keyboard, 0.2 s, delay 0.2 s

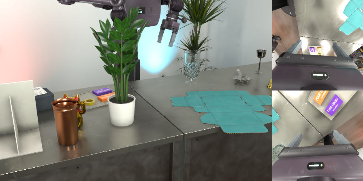R -83 399 1591, 5 100 -1, -96 5 26, 110. L 155 348 1656, -28 95 -14, 44 0 -90, 110. Base. Camera 603, 0 36 93, 100 1 0

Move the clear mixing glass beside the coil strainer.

B 12 53 -0.6
